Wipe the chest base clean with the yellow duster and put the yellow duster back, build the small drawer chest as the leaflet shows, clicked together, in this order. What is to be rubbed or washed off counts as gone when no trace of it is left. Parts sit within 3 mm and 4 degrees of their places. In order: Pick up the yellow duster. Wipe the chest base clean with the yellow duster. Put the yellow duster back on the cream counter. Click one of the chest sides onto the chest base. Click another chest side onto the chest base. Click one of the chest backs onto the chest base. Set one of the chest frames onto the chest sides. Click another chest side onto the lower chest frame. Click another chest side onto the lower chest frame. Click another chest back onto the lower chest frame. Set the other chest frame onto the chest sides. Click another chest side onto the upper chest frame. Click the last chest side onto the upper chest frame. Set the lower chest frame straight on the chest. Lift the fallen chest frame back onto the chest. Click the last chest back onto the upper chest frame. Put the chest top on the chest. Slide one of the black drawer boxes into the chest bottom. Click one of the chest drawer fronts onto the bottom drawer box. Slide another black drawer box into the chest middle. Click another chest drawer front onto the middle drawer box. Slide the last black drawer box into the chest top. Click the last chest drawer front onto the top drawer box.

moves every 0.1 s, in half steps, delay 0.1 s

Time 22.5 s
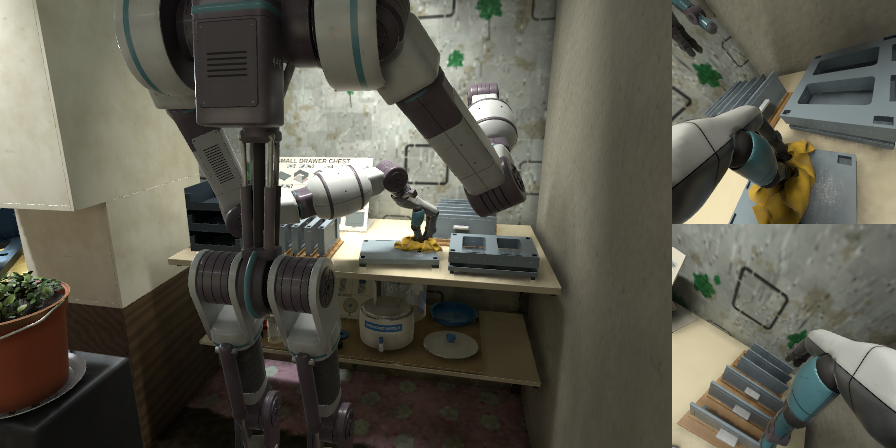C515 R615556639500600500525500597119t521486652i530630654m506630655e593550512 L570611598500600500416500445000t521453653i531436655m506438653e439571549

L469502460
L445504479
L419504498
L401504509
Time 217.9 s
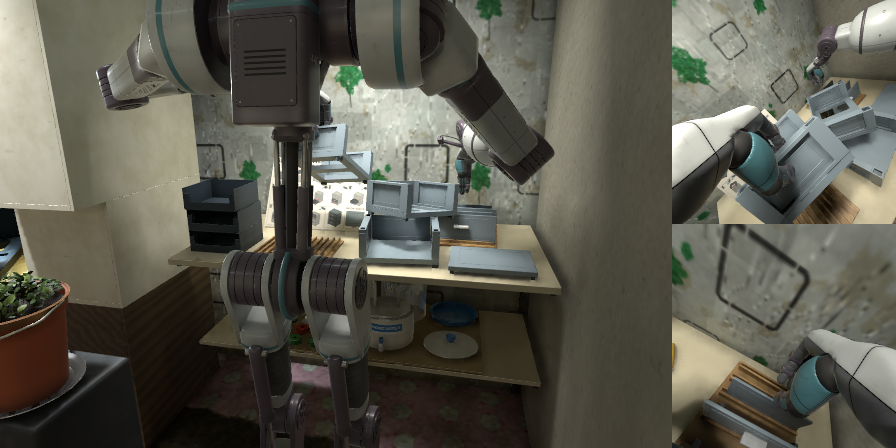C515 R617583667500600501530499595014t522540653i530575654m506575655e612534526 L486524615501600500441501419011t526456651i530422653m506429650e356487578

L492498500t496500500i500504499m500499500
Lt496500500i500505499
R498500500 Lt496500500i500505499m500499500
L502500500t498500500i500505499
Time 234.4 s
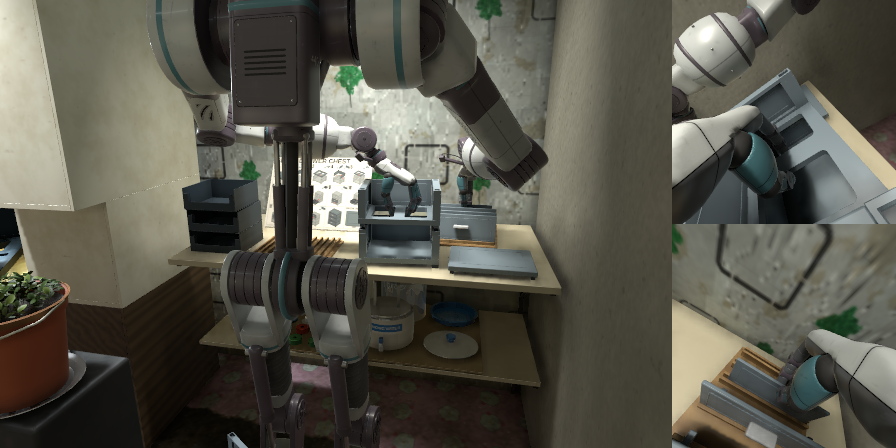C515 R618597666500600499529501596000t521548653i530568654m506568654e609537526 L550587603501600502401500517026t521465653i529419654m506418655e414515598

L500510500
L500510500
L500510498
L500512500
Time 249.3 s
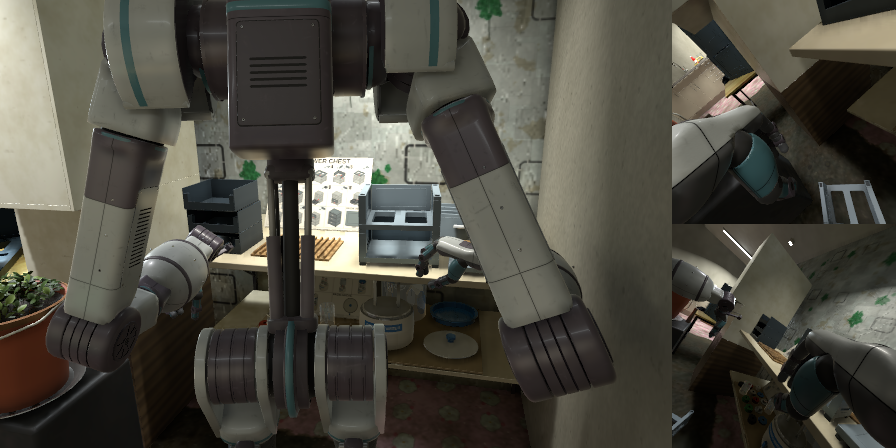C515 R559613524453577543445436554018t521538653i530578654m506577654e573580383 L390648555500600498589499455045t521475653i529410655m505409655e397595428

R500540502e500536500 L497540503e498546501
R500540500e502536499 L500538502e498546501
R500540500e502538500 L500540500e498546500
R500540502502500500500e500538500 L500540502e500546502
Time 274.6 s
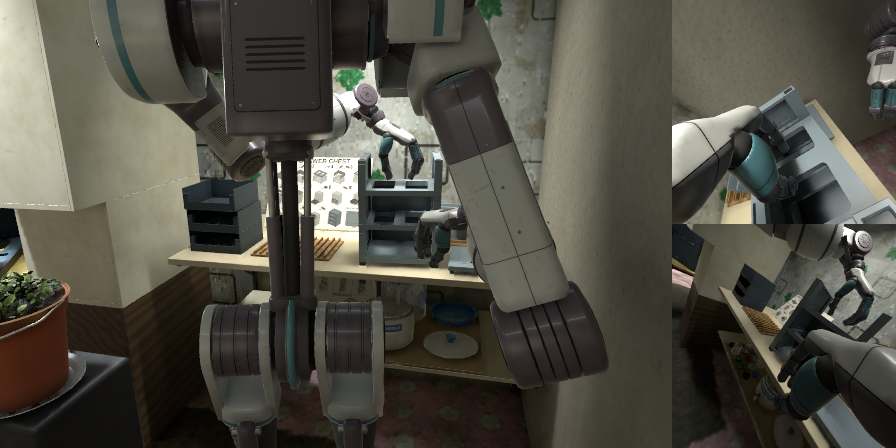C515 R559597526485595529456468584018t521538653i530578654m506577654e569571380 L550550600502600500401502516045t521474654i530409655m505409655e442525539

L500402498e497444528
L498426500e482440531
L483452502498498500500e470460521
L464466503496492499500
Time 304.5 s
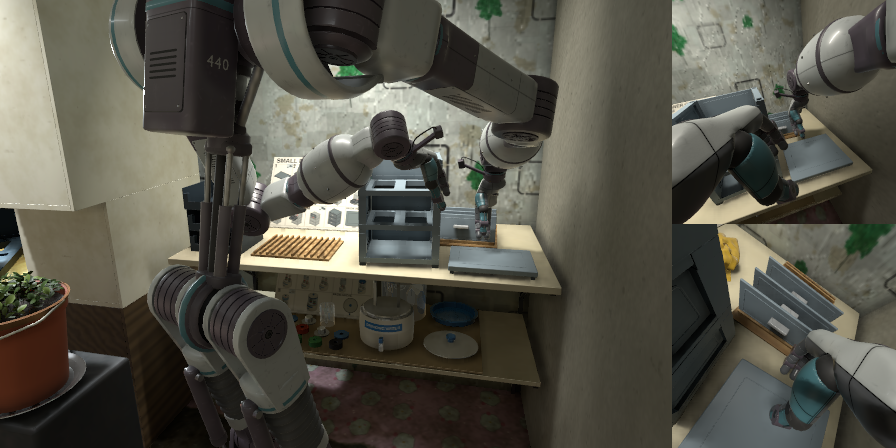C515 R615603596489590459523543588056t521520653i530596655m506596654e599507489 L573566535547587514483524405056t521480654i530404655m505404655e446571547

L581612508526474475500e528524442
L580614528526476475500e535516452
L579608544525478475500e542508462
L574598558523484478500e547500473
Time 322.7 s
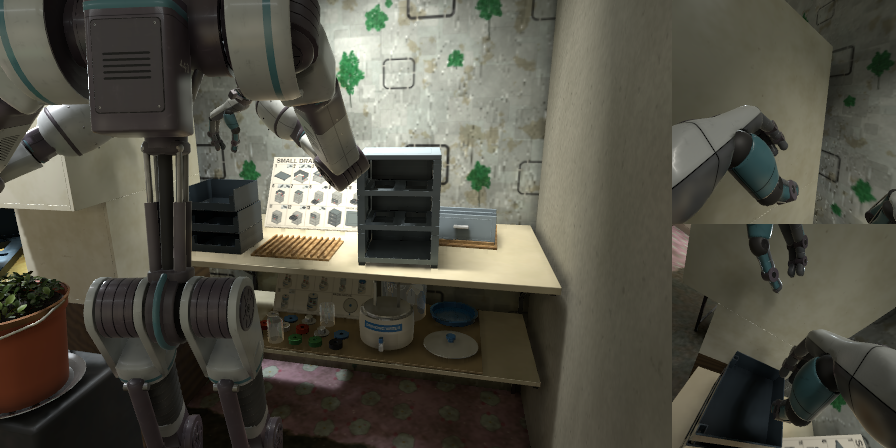C515 R412540633491598517409485539037t522530653i530587654m506588654e514549546 L362506628514561578571550450056t522480653i530404655m506404654e288537510

R539576444508474520500t500502501i500498501m500496501
R524562468504484513500i500497500
R511548486501492506500t500504499m500498499
R503534496t501518495i500489497m500493497
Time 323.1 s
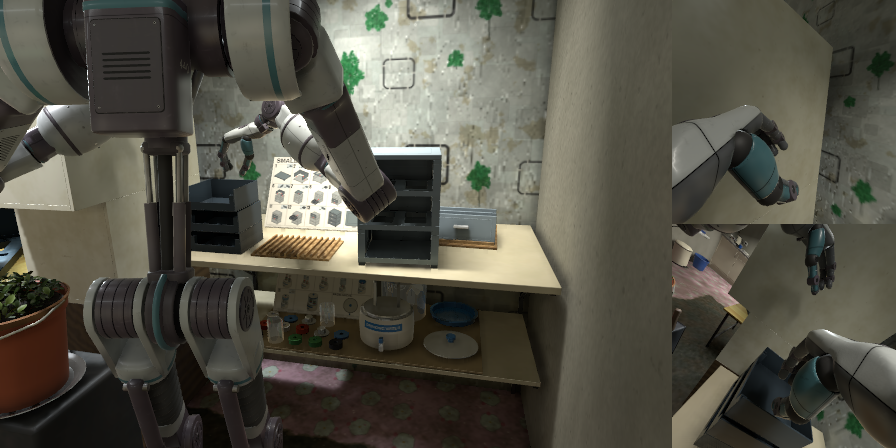C515 R418554623476595521407472523030t522532654i530584654m506583655e522558531 L362506627513560579571550450056t522480653i530404655m506404654e288537511

R498516500t500502499i500499500m500499499
Rt500508498i500496499m500498499
Rt499491503i500505502m500504502
hold
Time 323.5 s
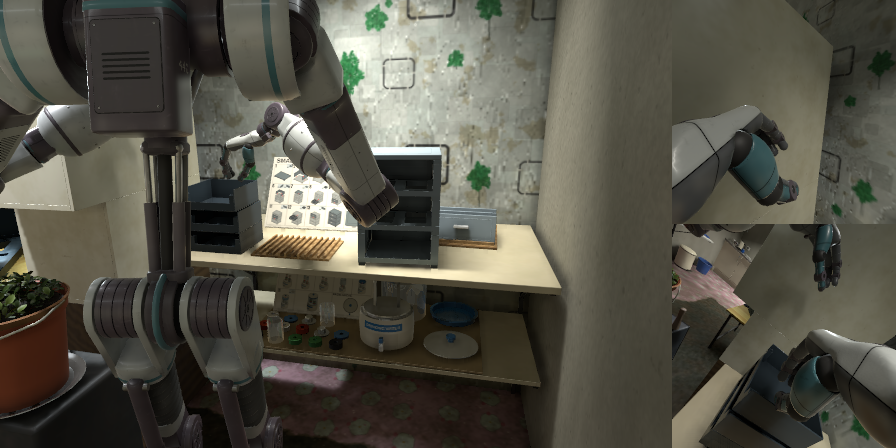C515 R418557623476595521407471522018t522541651i530579653m506580653e522559530 L362506628513560579571550450056t522480653i530404655m506404654e288537511

hold
hold
R504512499500498500500
R509526498
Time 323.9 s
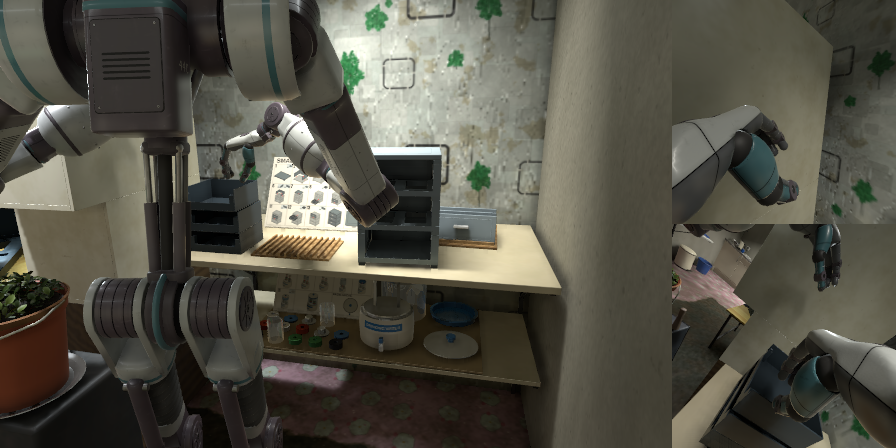C515 R418558623476595521407471522028t521534654i530582655m506582655e522559530 L362506628513560579571550450056t522480653i530404655m506404654e288537511

R511550496500498500500
R509564498502498500500
R504568499
R502560500
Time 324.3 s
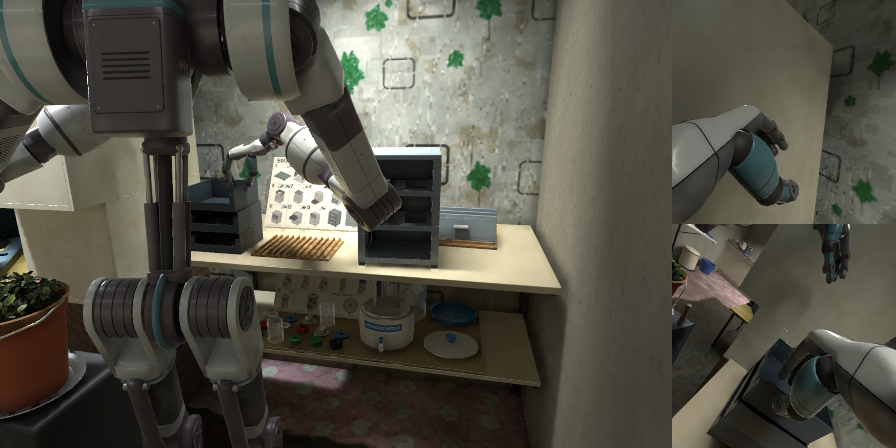C515 R420569622475595521406471520028t521534654i530582655m506582655e524562525 L362506628513561578571550450056t522480653i530404655m506404654e288537511

R500544500
R498530498
R500514500
hold
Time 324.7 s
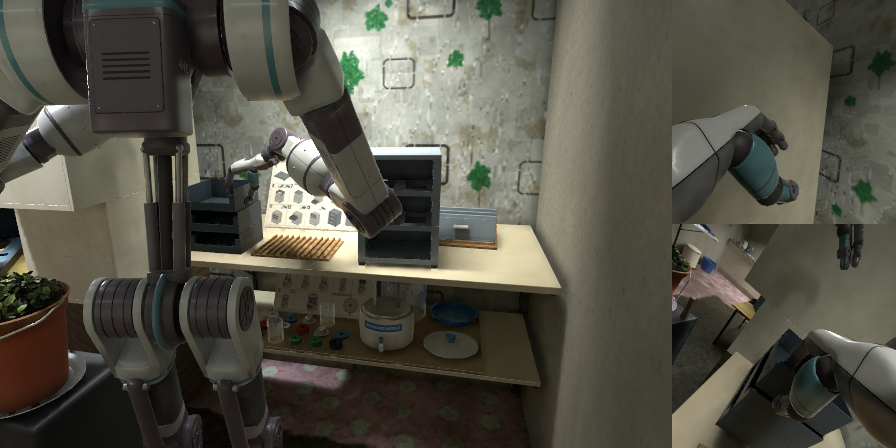C515 R420577622475595521406471520028t521534654i530582655m506582655e523564523 L362506628513560579571550450056t522480653i530404655m506404654e288537511

R500500500
hold
Rt500504500i500498500m500498500
Rt500507500i500494500m500495500
Rm500494500
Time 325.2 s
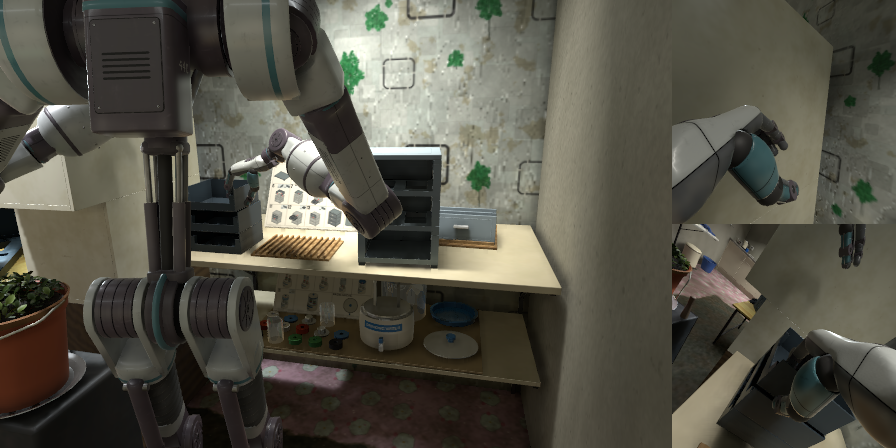C515 R420577623475595521406471520026t521535654i530581655m506582655e523564523 L362506628513560579571550450056t522480653i530404655m506404654e288537511

Rt500506500i500494500m500494500
Rt500506500i500494500m500494500
Rt500505500i500494500m500494500
Rt500506500i500494500m500494500
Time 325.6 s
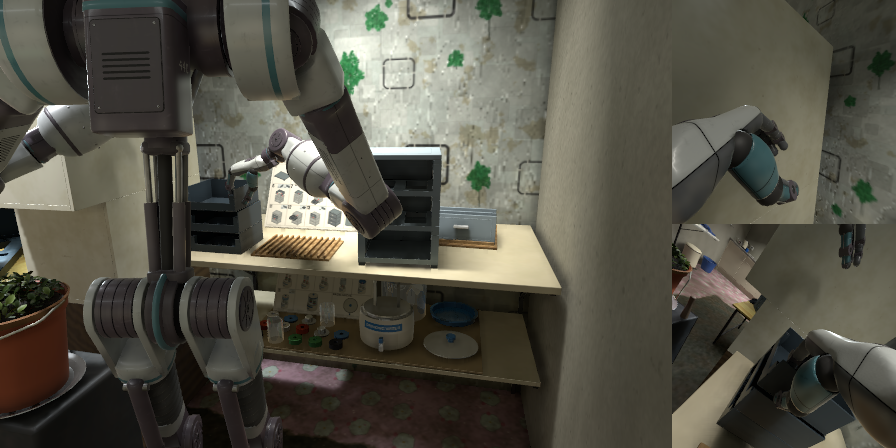C515 R420577623475595521406471520010t521543654i530574655m506574655e523564523 L362506628513560579571550450056t522480653i530404655m506404654e288537511

Rt500506500i500494500m500494500
Rt500506500i500494500m500494500
Rt500504499i500496499m500498499
Rt501513495i499492496m500497497
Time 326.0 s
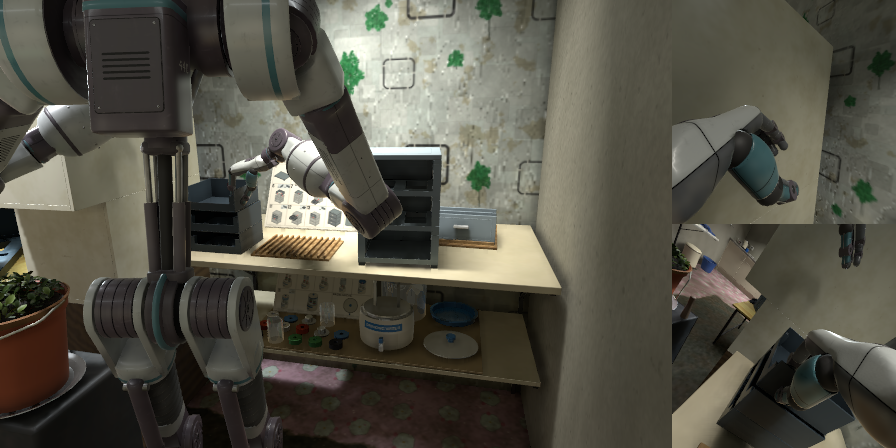C515 R420577623475595521406471520001t521547654i530568656m506568656e523564523 L362506628513560579571550450056t522480653i530404655m506404654e288537511

Rt502521491i499487494m500494496
Rt503524490i499485493m500493496
Rm501492497
Ri500484494
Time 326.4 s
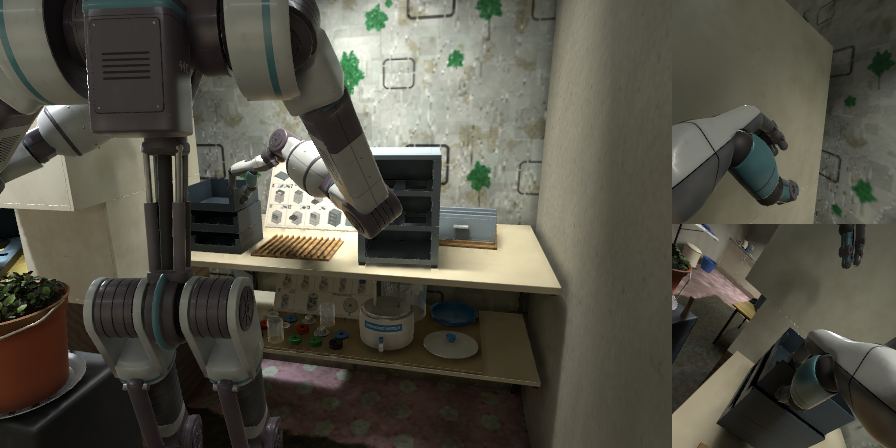C515 R420577623476595521406471520000t521550653i529567654m506568654e523564523 L362506628513560579571550450056t522480653i530404655m506404654e288537511

hold
hold
R500484500
R500468498
R505454493
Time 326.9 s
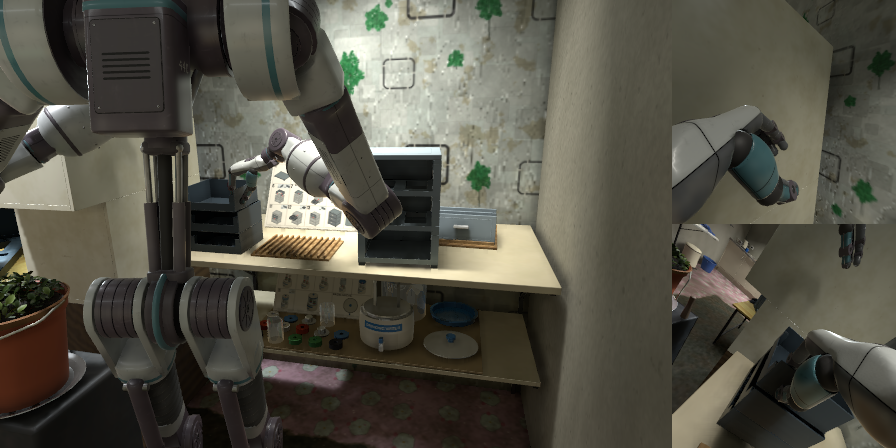C515 R420575623475595521406471520000t522549653i531567655m506568655e524563524 L362506628513560579571550450056t522480653i530404655m506404654e288537511

R512452480
R527448452
R545454425e551502457
R561462406500498502500e568504433
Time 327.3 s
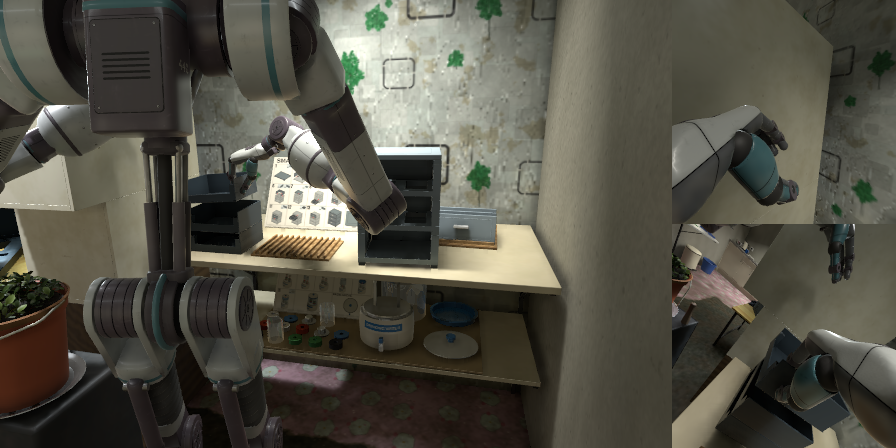C515 R424565616476595521406472521000t522549653i531567655m506569655e531562520 L362506628513560579571550450056t522480653i530404655m506404654e288537511

R571472393e578502419
R578482391500498502500
R580494391i498486494m500491495
R583502394500496502500
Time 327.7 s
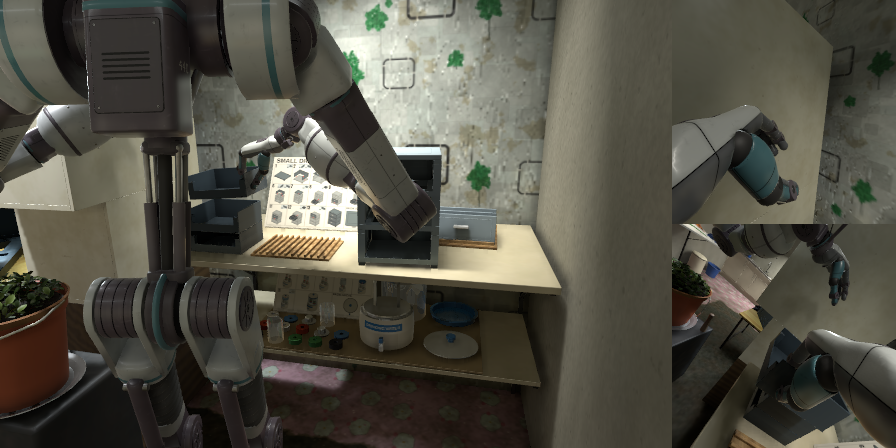C515 R439560594475594522406470520000t522549653i531567655m506569655e548561501 L362506628514560578571550450056t522480653i530404655m506404654e288537510

R587512394
R588520399e590460368
R590526403500498502500e585450365
R588530413e577438372
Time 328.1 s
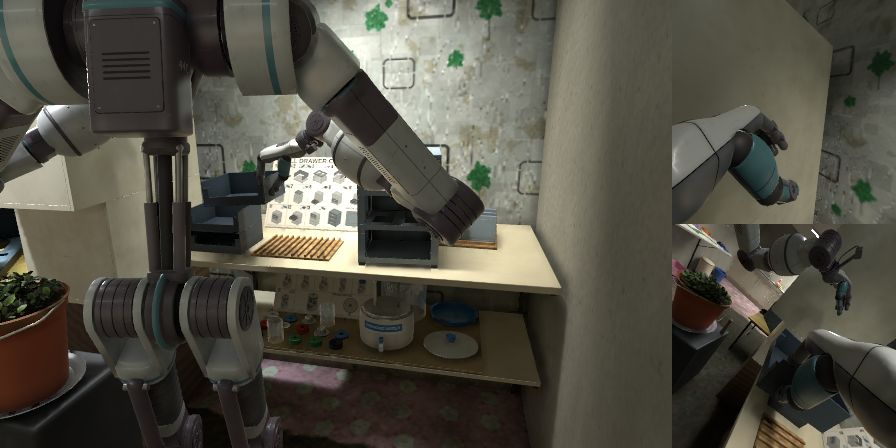C515 R457562572474594522406470518000t521549653i530567655m506568655e567553474 L362506628514560579571550450056t522480653i530404655m506404654e288537510

R584534422500496502500e569432381
R580532434e557428393
R576534441e549428403
R575534447500498500500e548416418
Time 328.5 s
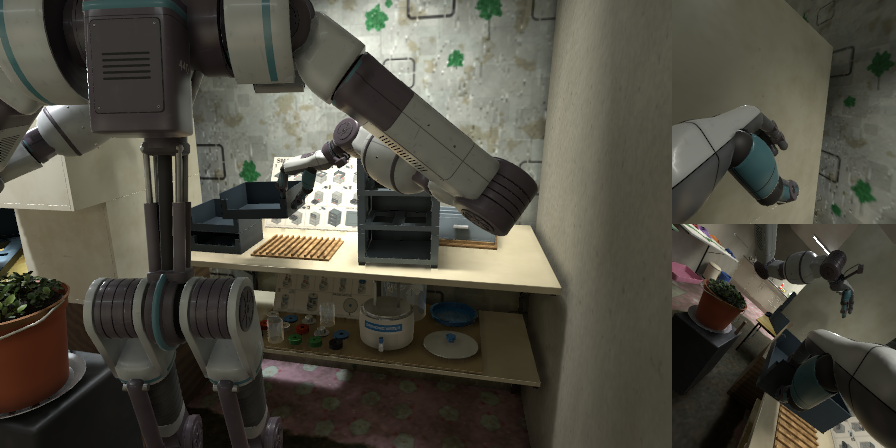C515 R474569556472594522407468517000t521549653i530567655m506568655e580538451 L362506627514560579571550450056t522480653i530404655m506404654e288537510

R577538449e528436416
R578536452e484490399
R581540448500498502500e461518393
R594546447e468500400
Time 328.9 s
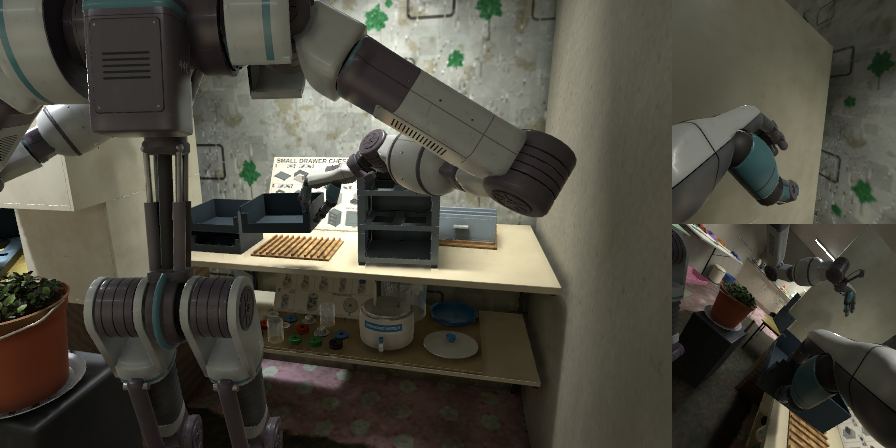C515 R490576546471593522407468516000t521549653i530567655m506568655e579533430 L362506628514560578571550450056t522480653i530404655m506404654e288537510

R606552447500498500500e476484410
R615554453
R616558455
R620556460500498500500
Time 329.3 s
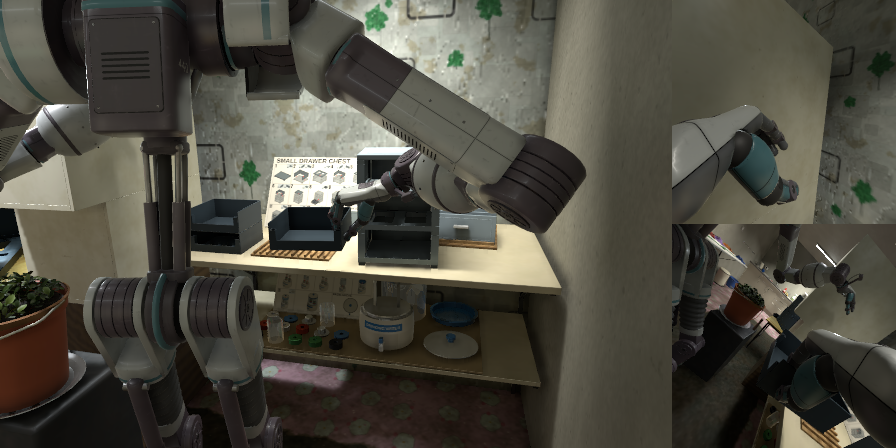C515 R512587535470593522407467514000t521549653i530567655m506568655e574530413 L362506627514560579571550450056t522480653i530404655m506404654e288537510

R620554466
R623552473e498494489
R624550479498498500500e507494505
R620544488e511498516
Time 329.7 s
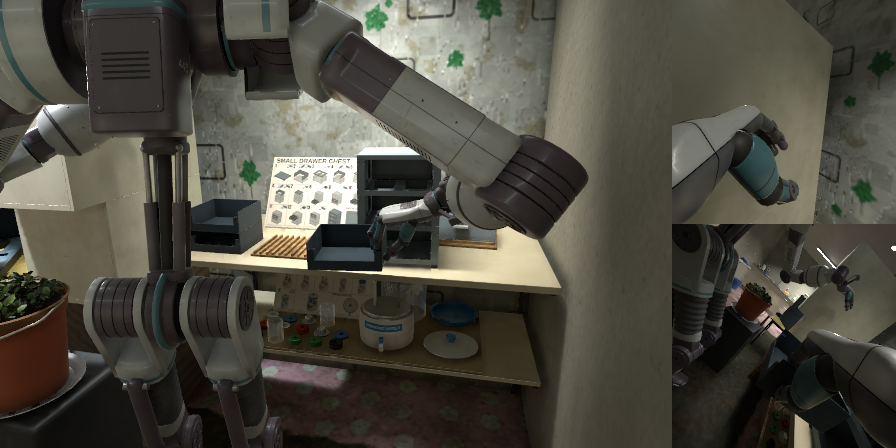C515 R538598527469593522407466513000t521549653i530567655m506568655e572529410 L362506627513560579571550450056t522480653i530404655m506404654e288537510

R610536500e515502529
R586528510e518502536
R559516521500500500500e517502538
R530508524
